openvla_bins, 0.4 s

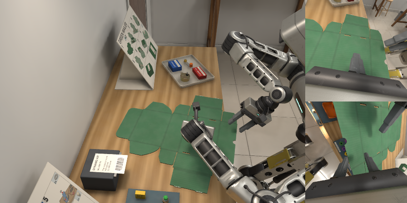R 332 94 1088, -55 57 61, -80 -55 -21, 48. L 188 108 1066, 30 6 95, 93 21 -30, 0. Base. Camera 1688, -3 -76 -64

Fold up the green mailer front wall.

127 155 131 128 135 134 112 128 150 134 128 136 135 0 128 128 128
